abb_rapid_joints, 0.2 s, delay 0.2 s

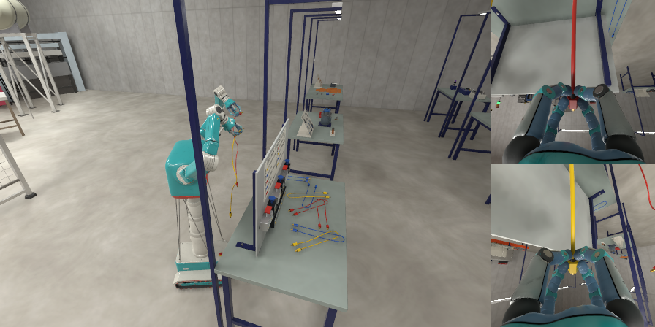R joints 122 70 -47 97 109 -99 -6, 373 -186 685, 60 34 -72, 10 87 49, 13, tips 0 -9 121, 9 0 121, 0 17 123, -17 0 123. L joints 121 71 -47 98 109 -100 -6, 375 196 681, 60 -32 -73, -12 87 -48, 13, tips 0 10 121, 10 0 121, 0 -17 122, -17 0 123. Torso joints 481. Base. Camera 371 -1576 1230, 3 88 -48, 100 -4 -2
T_ROB_R: MoveAbsJ [122.2,69.9,-47.2,97.1,108.9,-99.3,-5.5], vmax, fine, tool0;
T_ROB_R: g_MoveTo 12.8;
T_ROB_R: Set_thumb [0.0,-9.5,121.1];
T_ROB_R: Set_index [9.4,0.0,120.9];
T_ROB_R: Set_middle [0.0,16.8,122.5];
T_ROB_R: Set_ring [-16.8,0.0,122.5];
T_ROB_L: MoveAbsJ [121.2,71.1,-46.7,97.5,108.9,-100.0,-5.6], vmax, fine, tool0;
T_ROB_L: g_MoveTo 13.2;
T_ROB_L: Set_thumb [0.0,10.0,121.1];
T_ROB_L: Set_index [9.7,0.0,121.5];
T_ROB_L: Set_middle [0.0,-16.6,122.4];
T_ROB_L: Set_ring [-17.1,0.0,122.5];
Set_torso [481.4];
Set_base [0.0,0.0,0.0];

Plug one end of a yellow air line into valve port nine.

T_ROB_R: MoveAbsJ [122.2,69.8,-47.2,96.9,108.8,-99.3,-5.6], vmax, fine, tool0;
T_ROB_R: g_MoveTo 0.0;
T_ROB_R: Set_thumb [0.0,9.4,108.2];
T_ROB_R: Set_index [-16.8,0.0,100.8];
T_ROB_R: Set_middle [0.0,-14.3,100.5];
T_ROB_R: Set_ring [14.1,0.0,100.5];
T_ROB_L: MoveAbsJ [121.2,71.1,-46.7,97.6,108.9,-100.0,-5.7], vmax, fine, tool0;
T_ROB_L: g_MoveTo 0.0;
T_ROB_L: Set_thumb [0.0,-8.4,108.7];
T_ROB_L: Set_index [-18.5,0.0,100.1];
T_ROB_L: Set_middle [0.0,14.4,101.2];
T_ROB_L: Set_ring [14.1,0.0,101.2];
Set_base [-38.1,-12.2,12.3];
